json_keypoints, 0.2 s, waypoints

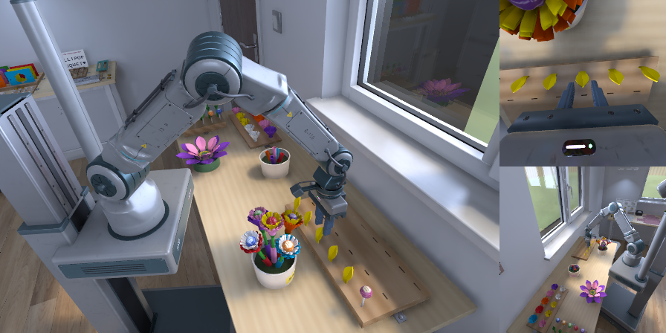R 562 -16 57, -6 -2 -100, -32 95 0, 32. Base. Camera 410 -601 704, -4 81 -59, 100 -1 -9
{"arm": {"points": [568.9, -13.7, 176.8, 570.2, -40.8, 57.1, 553.6, 8.0, 57.0]}, "base": [0.0, 0.0, 0.000]}

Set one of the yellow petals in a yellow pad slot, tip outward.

{"arm": {"points": [567.3, -14.2, 158.9, 568.6, -41.4, 39.2, 552.2, 7.5, 39.0]}, "base": [-0.3, 0.0, 0.000]}
